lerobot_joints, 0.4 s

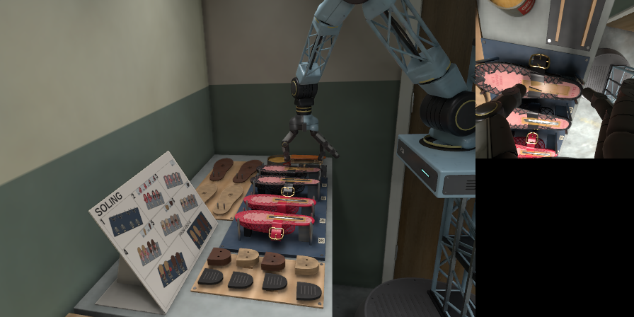R joints -18 35 -55 128 48 40 110, 495 -230 117, 0 1 -100, -100 3 0, 109, tips 0 -67 176, 30 122 159, 0 65 178, -30 125 157. Torso joints 489. Camera 593 1146 604, 12 -94 -33, -99 -10 -6
{"j1.pos": -17.5, "j2.pos": 35.3, "j3.pos": -54.8, "j4.pos": 128.5, "j5.pos": 47.6, "j6.pos": 40.1, "j7.pos": 109.9, "grip.pos": 71, "thumb_x.pos": 0.0, "thumb_y.pos": -67.3, "thumb_z.pos": 176.0, "index_x.pos": 30.3, "index_y.pos": 122.4, "index_z.pos": 159.1, "middle_x.pos": 0.0, "middle_y.pos": 64.9, "middle_z.pos": 178.2, "ring_x.pos": -30.3, "ring_y.pos": 124.9, "ring_z.pos": 156.8, "t1.pos": 488.6}

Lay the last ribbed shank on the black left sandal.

{"j1.pos": -2.7, "j2.pos": 38.4, "j3.pos": -51.7, "j4.pos": 123.3, "j5.pos": 47.2, "j6.pos": 41.5, "j7.pos": 95.7, "grip.pos": 72, "thumb_x.pos": 0.0, "thumb_y.pos": -67.7, "thumb_z.pos": 175.9, "index_x.pos": 30.3, "index_y.pos": 125.6, "index_z.pos": 155.9, "middle_x.pos": 0.0, "middle_y.pos": 65.3, "middle_z.pos": 178.1, "ring_x.pos": -30.3, "ring_y.pos": 124.9, "ring_z.pos": 156.9, "t1.pos": 488.9}
